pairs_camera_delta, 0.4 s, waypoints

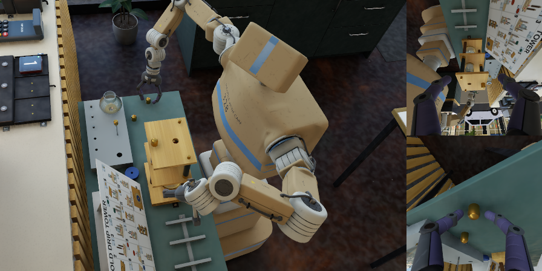R -258 -170 1818, -21 78 59, 95 30 -5, 40, tips 0 -29 146, 0 28 146. L -56 157 1140, -24 5 97, -96 14 -25, 90, tips 0 54 146, 0 -53 147. Base. Camera 1436, 13 -54 -83

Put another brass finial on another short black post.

R: position x=+0 y=-1 z=+3 rotation rx=+0.0 ry=+0.2 rz=+0.0 grip=-7 thumb thumb_x=+0 thumb_y=+4 thumb_z=+1 index index_x=+0 index_y=-4 index_z=+1 | L: position x=+0 y=+0 z=+0 grip=+1 thumb thumb_x=+0 thumb_y=+0 thumb_z=+0 index index_x=+0 index_y=-1 index_z=+0 | base forward=+0 left=+0 turn_left=+0.0
